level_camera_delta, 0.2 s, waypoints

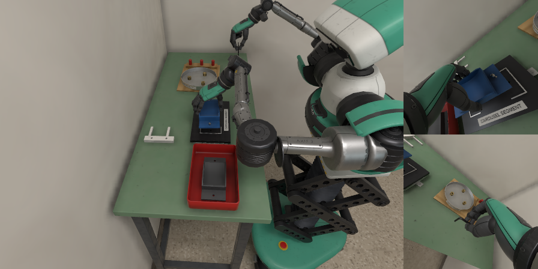R 171 521 1128, -1 100 0, -100 -1 7, 0, tips 15 39 124, 24 54 125, 6 53 125, -10 43 56, -22 41 51. L 18 598 747, 1 100 0, 100 -1 -4, 75, tips 15 -1 125, 21 -91 126, 4 -91 125, -13 -91 121, -28 -91 109. Base. Camera 695, -1 71 71, 100 2 0

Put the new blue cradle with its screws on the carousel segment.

R500500500500500500500t502515495i498492497m499492496r500500500l500500500 L511514519500502500485t500479500i499511500m501505499r500504500l499500500 B500500500
